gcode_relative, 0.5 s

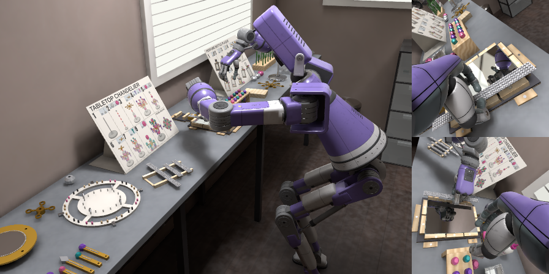R 471 -231 203, 0 0 -100, 71 70 0, 35, tips 15 22 125, 23 71 125, 6 72 126, -10 40 66. L 528 -40 51, 0 3 -100, 22 97 3, 6, tips 18 -31 107, 19 -61 109, 7 -44 67, -10 -42 59. Base. Camera 76 1629 827, 25 -86 -45, -97 -26 -3

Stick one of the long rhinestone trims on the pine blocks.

T1 G91 G1 X0.0 Y0.0 Z0.0 A0.0 B0.0 C0.0 S34.6
T2 G91 G1 X1.3 Y-1.6 Z-16.0 A1.0 B1.5 C-1.1 S2.3
